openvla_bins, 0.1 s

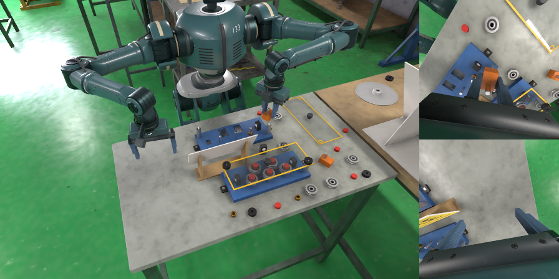R -175 40 890, 5 69 72, -99 15 -8, 110. L 223 -101 1027, 4 69 72, 75 45 -48, 29. Base. Camera 1656, -3 -69 -72

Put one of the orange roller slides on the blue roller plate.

128 128 128 128 128 128 255 119 129 129 128 118 117 45 128 128 128
